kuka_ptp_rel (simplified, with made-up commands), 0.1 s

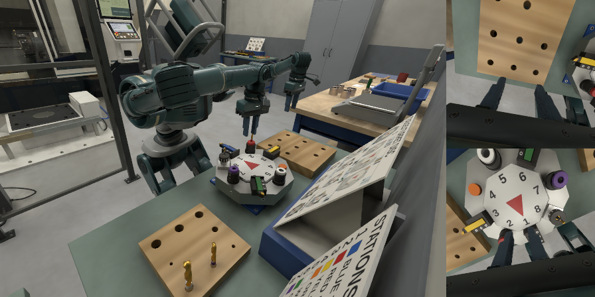R joints 113 15 -93 103 -67 88 -70, 363 12 1021, 0 0 -100, -39 -92 0, 26. L joints 102 70 -78 111 103 -110 35, 387 338 1037, -1 0 -100, -13 -99 0, 53. Torso joints 336. Base. Camera 687 -593 1350, -51 69 -51, 79 61 4

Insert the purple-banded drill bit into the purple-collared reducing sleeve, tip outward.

R: PTP_REL {A1 -0.59, A2 4.46, A3 -0.92, A4 1.70, A5 -1.09, A6 0.17, A7 -2.84}
L: PTP_REL {A1 -0.14, A2 0.07, A3 -0.06, A4 0.14, A5 -0.10, A6 0.18, A7 0.02}
SET_torso({t1 1.4})
